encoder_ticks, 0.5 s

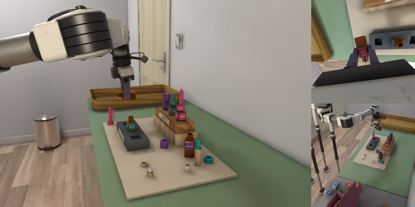R joints 16 101 -87 107 -82 77 -110, 626 347 147, 6 22 -97, 37 -91 -18, 28. Torso joints 633. Base. Camera 705 -551 355, 4 96 -27, 100 -4 0
2229,3196,1054,3270,1110,2919,802,28,633,0,0,2048

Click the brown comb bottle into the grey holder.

2453,3043,1130,3212,1387,2930,939,23,632,0,0,2048
